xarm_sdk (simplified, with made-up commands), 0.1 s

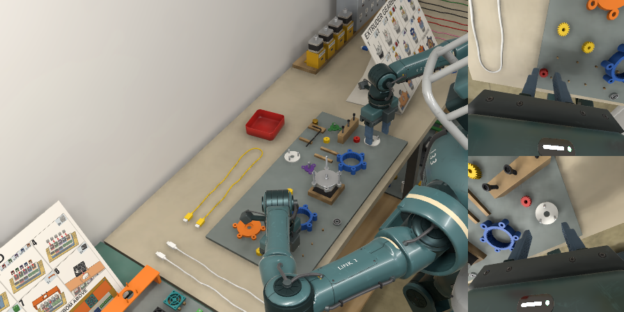R 410 -227 55, 0 0 -100, -19 -98 0, 60. L 354 303 51, 0 -1 -100, 9 -100 1, 30. Base. Camera -209 940 1193, 54 -50 -68, -74 -66 -10
right.set_servo_cartesian([409.8, -227.3, 54.6, -179.8, 0.3, -10.9])
right.set_gripper_position(466)
left.set_servo_cartesian([354.0, 303.1, 51.0, 179.7, 0.0, 4.9])
left.set_gripper_position(230)
base.move(0.0, 0.0, 0.0)

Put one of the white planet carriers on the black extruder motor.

right.set_servo_cartesian([409.8, -227.3, 54.9, -179.8, 0.3, -10.9])
left.set_servo_cartesian([354.2, 303.1, 51.2, 179.7, 0.1, 5.2])
